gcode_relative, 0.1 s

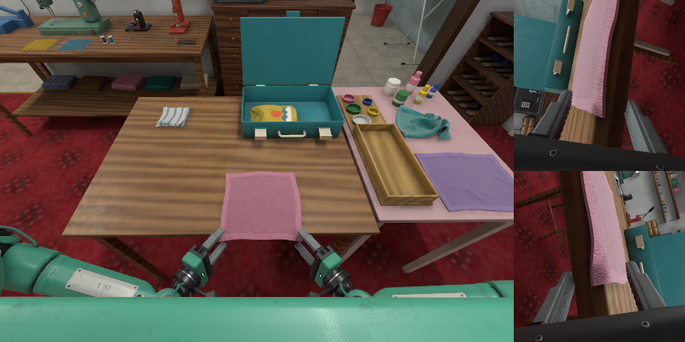R 369 -130 0, 83 53 -17, 21 -1 98, 59. L 370 106 1, 84 -51 -19, -22 0 -97, 61. Base. Head 0 52. Camera 129 0 634, 62 0 -79, 0 -100 0

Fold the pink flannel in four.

T1 G91 G1 X-0.6 Y3.1 Z-0.3
T2 G91 G1 X0.4 Y-3.1 Z-0.3
